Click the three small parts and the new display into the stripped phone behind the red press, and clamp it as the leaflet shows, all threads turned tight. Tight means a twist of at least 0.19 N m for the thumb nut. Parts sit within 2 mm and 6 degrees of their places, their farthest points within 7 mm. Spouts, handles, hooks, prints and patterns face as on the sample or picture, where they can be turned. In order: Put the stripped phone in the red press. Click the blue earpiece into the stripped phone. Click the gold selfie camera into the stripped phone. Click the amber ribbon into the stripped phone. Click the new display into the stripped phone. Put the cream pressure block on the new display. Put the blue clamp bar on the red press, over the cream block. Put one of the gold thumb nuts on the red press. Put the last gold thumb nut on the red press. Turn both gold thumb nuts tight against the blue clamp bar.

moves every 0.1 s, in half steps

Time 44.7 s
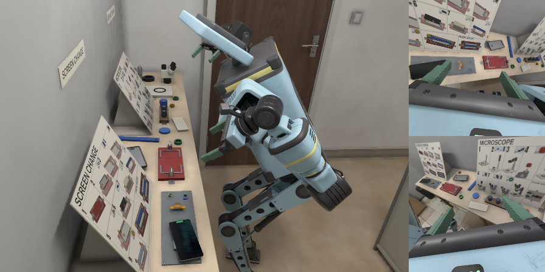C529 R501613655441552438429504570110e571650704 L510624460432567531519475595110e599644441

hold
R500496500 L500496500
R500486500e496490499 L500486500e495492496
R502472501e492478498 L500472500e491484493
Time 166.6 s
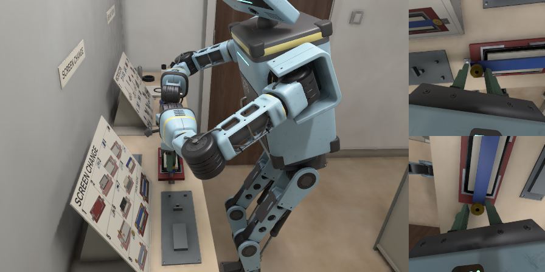C529 R475679556500600501419500441037e486613631 L479676507499600500510501600037e508618435

R500498500500388500500 L500500500500388500500
R500500500503390499500 L500500500500388500500
R500500500503390499500 L500500500500390500500
R501500498500390500500 L500500500499390502500
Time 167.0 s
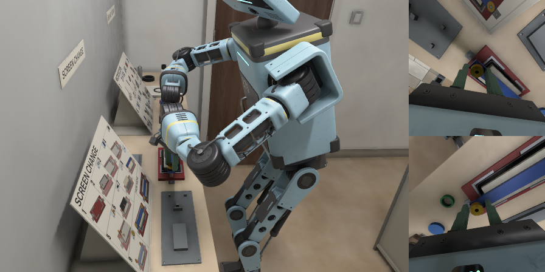C529 R474679556500600501490501401037e483608630 L479675507500600500432500574037e512625436

R501500498500392500500 L500500500499392502500e515528511
R500500500500426500500 L502500501500428500500
R500500500500470500500 L500502500500472500500
L500500500500494500500
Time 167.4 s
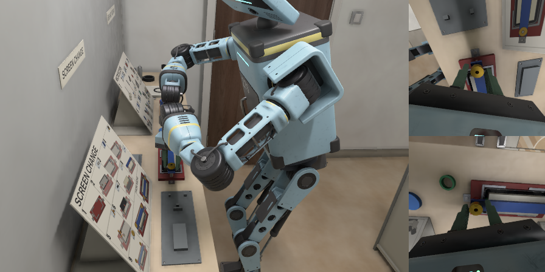C529 R474679556500600501543501409037e482605630 L479676507499600500404500529037e514629438

L500500500
R500500500500500500483 L500500500500502500483
hold
L500500500500500500500
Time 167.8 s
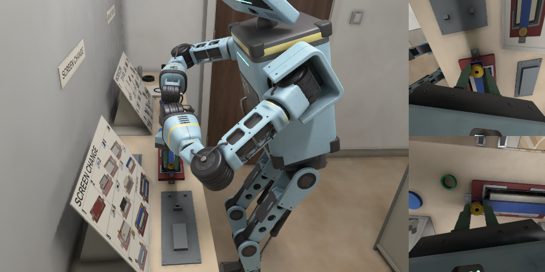C529 R474679556500600501543501410028e482605630 L479676507500600499404500529027e514629438

L500500500
R502500497498504499500 L500500500500502500500
R502500497498538499500 L500500500500538500491
R502500497498582499490 L500500500500582500500
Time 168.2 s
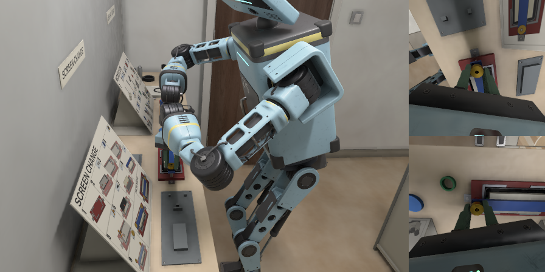C529 R474679556500600501538501408028e482605630 L479676507500600499406500533027e513628438

R502500497498606499500e508516502 L500500500500604500500
R501500498498612499500 L500500500498610499500
R501500498498612499500 L500500500498610499500
R501500498497612501500 L500500500498610499500
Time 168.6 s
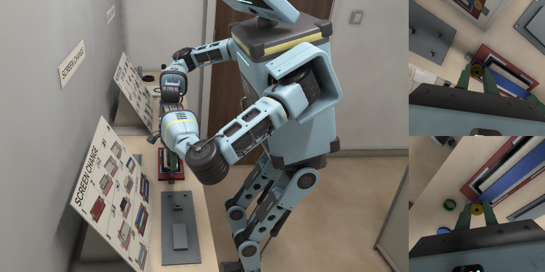C529 R474679556500600502463501407028e484610630 L479676507499600499456500590027e509621436

R500500500497610501500 L500500500498610499500
R500500500497612501500 L500500500498612499500
R500500500499612502500 L500500500498610499500
R502500501499612502500 L500500500498610499500
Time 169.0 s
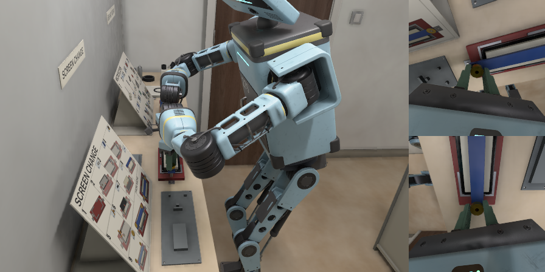C529 R474679556501600501403501475027e487616630 L479676507499600500546501589027e506615434

R501500503499610502500 L500500500498610499500e482466499
R501500503499612502500 L500500500498612499500
R501500503499612502500 L500500500500612500500
R502500504499612502500 L500500500500610500500
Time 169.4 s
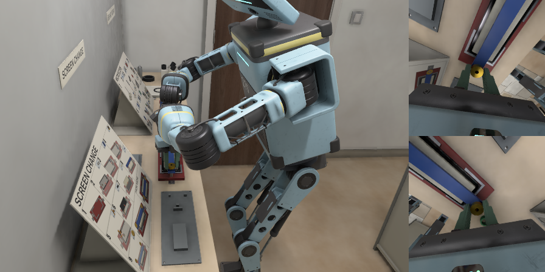C529 R474679555501600501416500555028e491622630 L479676507499600500597501525027e503609434

R502500504499612502500 L500500500500610500500
R502500504500610500500 L500500500500610500500
R502500504500610500500 L500500500500610500500
R502500504500612500500e517526494 L500500500500612500500e488470505
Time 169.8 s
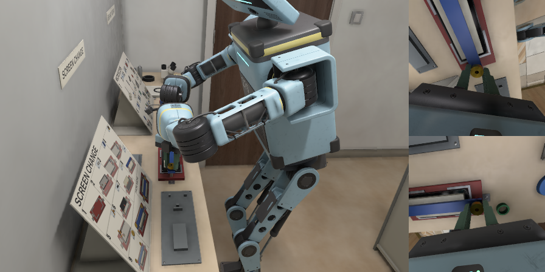C529 R474679555500600501474499597027e495628629 L479676507499600500589500455027e501604434

R503500502500612500500 L502500501500612500500
R503500502498610499500 L502500501500610500500
R503500502498612499500 L502500501500610500500
R502500504498608499510 L502500501500608500510
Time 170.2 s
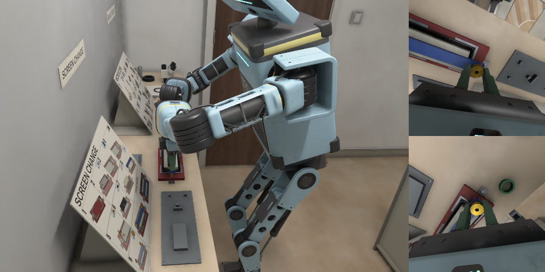C529 R474679556500600501563499578027e500635627 L479676507499600500516500401027e499598435

R501500503498574499500 L502500501500574500500
R502500501500530500500 L500500500500530500500
hold
R500500500500496500500 L498500499500496500500
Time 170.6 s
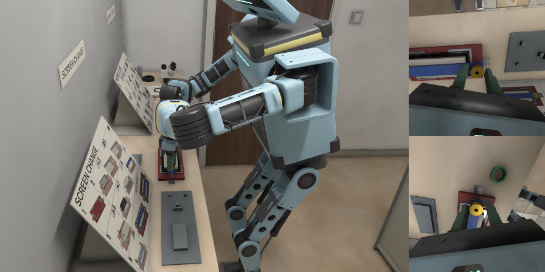C529 R475679556500600501585499553037e502638625 L479676507499600500482500402037e498597436

R499500497500460500500e478470515 L500500500500460500500
R501500498500418500500 L500500500500418500500
R500500500500396500500 L498500499500396500500
R500500500500390500500 L500502500500390500500
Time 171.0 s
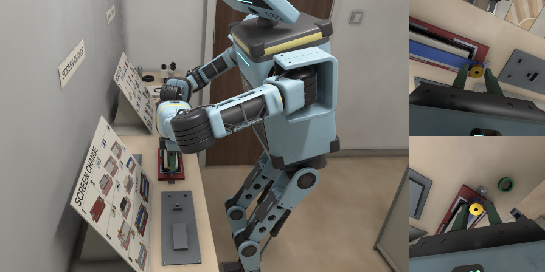C529 R475679556500600501548499587037e497631628 L479676507499600500533500405037e499600435

R500498500500388500500 L500500500499388502500e505518499
R500500500500390500500 L500500500500390500500
R501500498500390500500 L500500500500390500500
R501498498500390500500 L500500500500390500500
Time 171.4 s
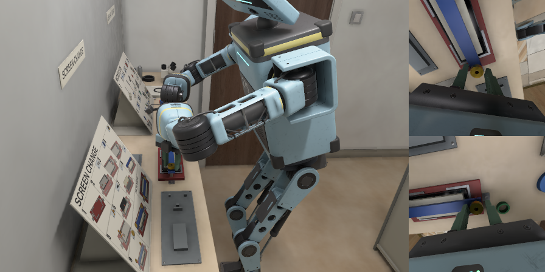C529 R474679556500600501467499595037e493625630 L479676507499600499592501461037e501604435

R500498500503390499500e477466503 L500500500500390500500
R500500500502390501500 L500500500499390502500
R500500500500392500500 L500500500499392502500
R500500500501392498500 L500500500500392500500
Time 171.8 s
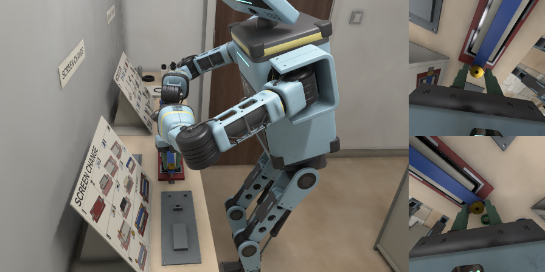C529 R475679556500600501413499549037e489618631 L479676507499600499595501532037e504610435

R501500498501392498500e491484499 L498500499500392500500
R501500498500392500500 L501500498500392500500
R501500498500390500500 L500500500499390502500
R500500500500390500500 L500500500499390502500
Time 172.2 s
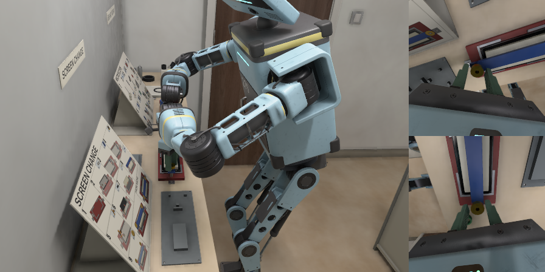C529 R475679556500600501408500460037e486614631 L479676507500600499531501595037e507616435

R500500500500390500500 L500500500500390500500e512524503
R500500500500390500500 L500500500502390501500
R500500500501390498500 L500502500499392502500
R500498500502388501500 L500502500500390500500
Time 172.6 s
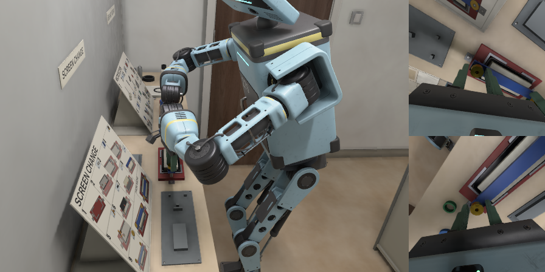C529 R474679556500600501468501405037e484609630 L479676507500600499451500587037e510622436

R501498498500390500500 L500500500500388500500
R501500498501390498500 L500500500500390500500
R500500500500424500500 L499500502499424502500
R500500500500468500500 L500500500499468502500
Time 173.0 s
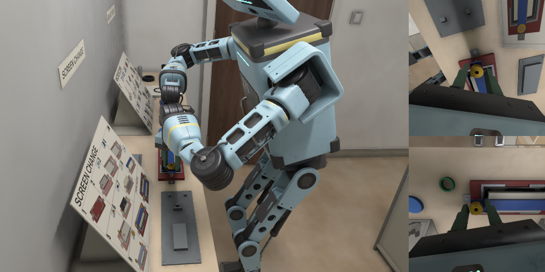C529 R474679556500600500540500408037e482604630 L479676507500600500405500531037e514629438

L500500500500494500500
L500500500
R500500500500500500483 L500500500500500500483
hold
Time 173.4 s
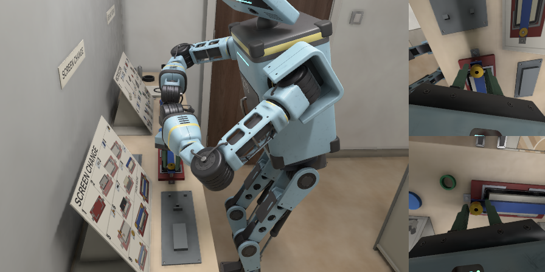C529 R474679556500600501543501410031e482604630 L479676507500600499404500528034e514629438

hold
hold
R502500497500502500500 L500500500500502500500
R502500497500534500492e500502500 L500500500500534500500
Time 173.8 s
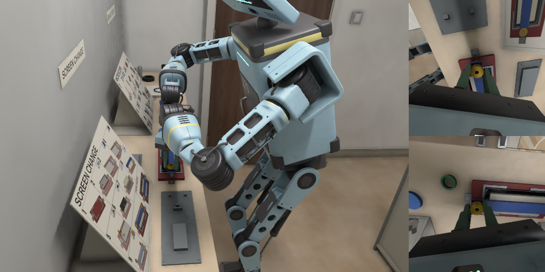C529 R474679556500600501542501409027e482604630 L479676507500600499404500529027e514629438

R502500497498578499500 L500500500500578500490
R502500497498604499500 L500500500500604500500
R501500498499610502500 L500500500500608500500
R501500498497612501500 L500500500498610499500
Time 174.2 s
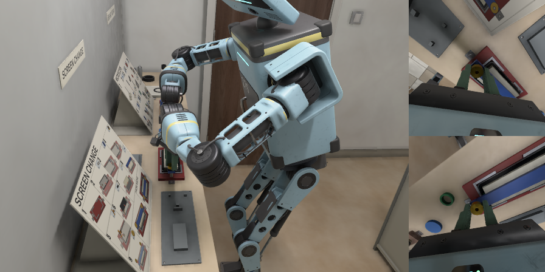C529 R474679556500600501476501403027e483608630 L479676507499600499444500583027e511623436

R501500498497612501500 L500500500498612499500e479462492
R500500500497612501500 L500500500498612499500
R500500500497612501500 L500500500498610499500
R500500500499614502500 L501500498498610499500
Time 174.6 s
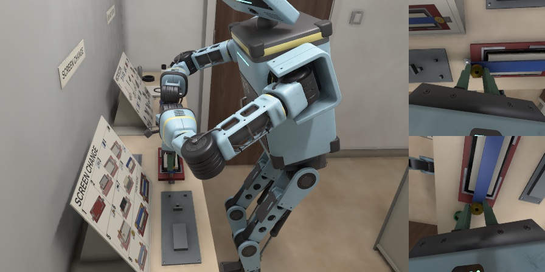C529 R474679556500600501412501453027e486614630 L479676507499600500525501597027e507616435

R502500501499612502500 L501500498498610499500
R502500501499612502500e514522504 L501500498498610499500
R501500503499612502500 L500500500498610499500
R501500503499614502500 L500500500498612499500
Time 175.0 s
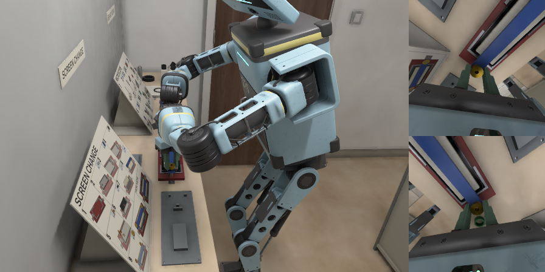C529 R474679555500600501406500534027e489619630 L479676507499600500588501547027e504610434

R502500504500614500500 L500500500500612500500
R502500504500612500500 L500500500500610500500e486470501
R503500502500612500500 L500500500499610502500
R503500502500610500500 L500500500499610502500
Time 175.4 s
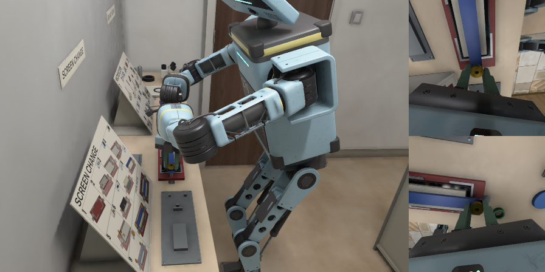C529 R474679556500600501462499593027e493625630 L479676507499600500594501466027e501604434

R503500502500612500500 L500500500500610500500
R503500502500612500500 L500500500500610500500
R503500502500612500500 L500500500499610502500
R503500502497612501500 L500500500500612500500
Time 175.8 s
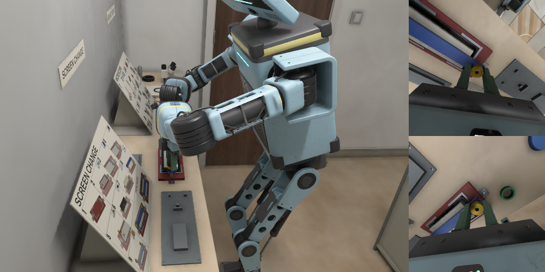C529 R474679556500600501543499590027e498632628 L479676507499600500538500408027e499600435

R503500502497610501510e526528492 L500500500500610500510e491472508
R501500503500578500500 L500500500500576500500
R499500502500536500500 L499500502500534500500
hold
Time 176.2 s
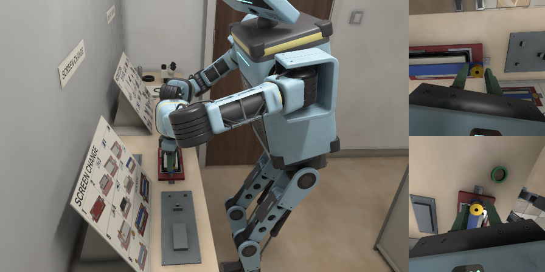C529 R475679556501600501585499553037e501637626 L479676507499600500483500401037e498596436

R498500499499498502500 L500500500500498500500
R499498497499466502500e479472513 L501500498500466500500
R501498498500422500500 L501500498500422500500
R500500500501396498500 L500500500500396500500
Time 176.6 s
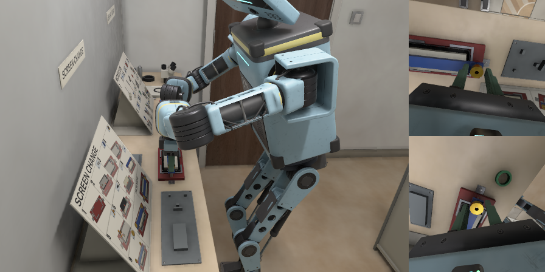C529 R474679556500600501567500574037e498632628 L479676507499600500510500401037e499597436

R500502500501390498500 L499500502500390500500
R500500500500390500500 L500500500499390502500
R500498500500390500500 L500500500499390502500
R501498498500388500500e477464508 L500500500500388500500
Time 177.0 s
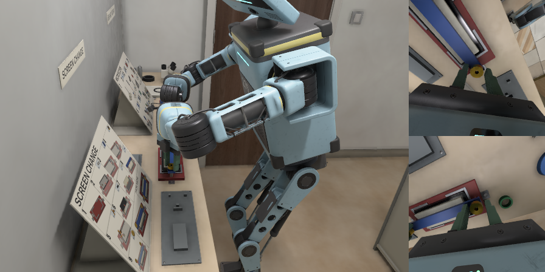C529 R474679556500600501490499600037e493625630 L479676507499600499580501441037e500603435

R501500498500388500500 L500500500500388500500
R500500500500388500500 L500500500500390500500
R500500500500390500500 L500502500500392500500
R500498500500392500500 L500500500499390502500
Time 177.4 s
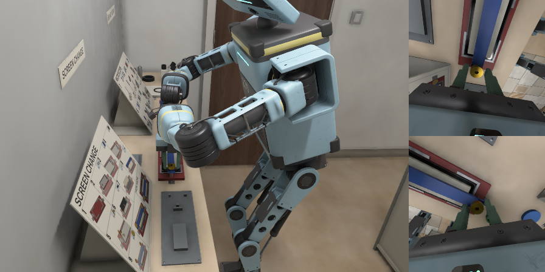C529 R474679556500600501419499559037e489619631 L479676507499600499598501520037e503609435

R501500498500396500500 L501500498499394502500e510520499
R500500500500392500500e491484499 L500500500502392501500
R500500500500390500500 L500500500502390501500
R501500498500390500500 L500500500500392500500
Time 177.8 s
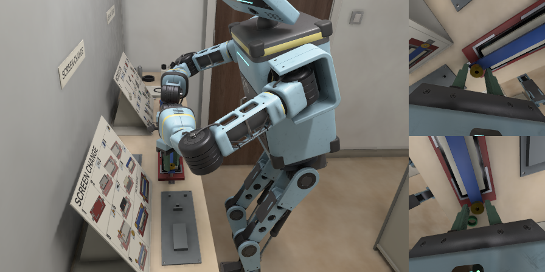C529 R474679556500600501402500482037e487614631 L479676507499600500552501585037e506614434

R501498498502390501500 L500500500500390500500
R500500500502390501500 L500502500500388500500
R500500500501388498500 L500502500499388502500
R500500500501390498500 L500500500500390500500
